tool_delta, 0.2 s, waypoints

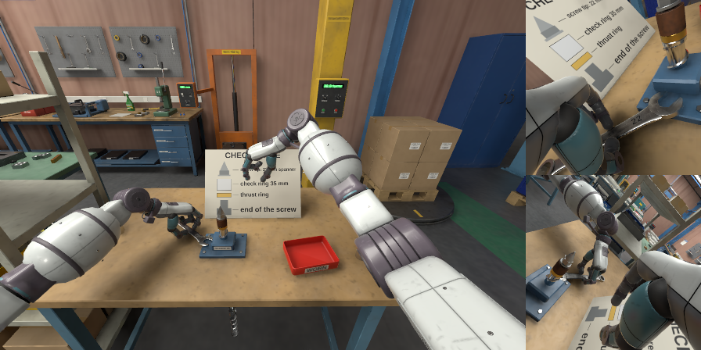R -27 367 682, -21 96 17, -98 -19 -10, 21, tips 21 29 153, 23 87 154, 8 54 93. L -288 583 623, 17 98 1, -65 12 -75, 5, tips 24 -42 133, 26 -80 135, 9 -56 78. Base. Camera 594, 0 47 88, 100 0 0

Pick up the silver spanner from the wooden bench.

R500500500500500500501t500500500i500500500m500500500 L500500499500500500501t500501500i500499500m500500500 B500500500
